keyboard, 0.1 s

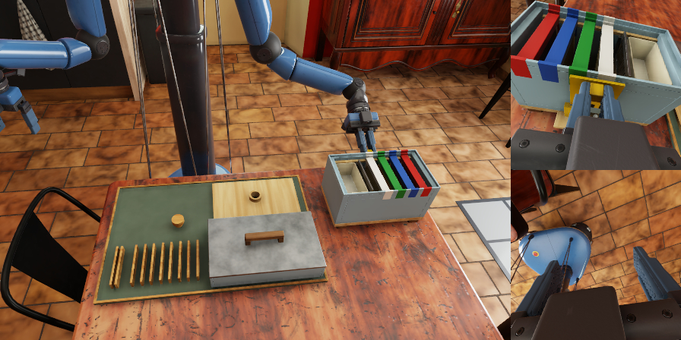R -666 641 802, 0 100 0, -100 0 8, 94. L 360 707 801, 11 40 -91, -99 0 -12, 17. Base. Camera 843, 2 70 71, 100 -2 0

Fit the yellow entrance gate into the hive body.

L> f2 x17
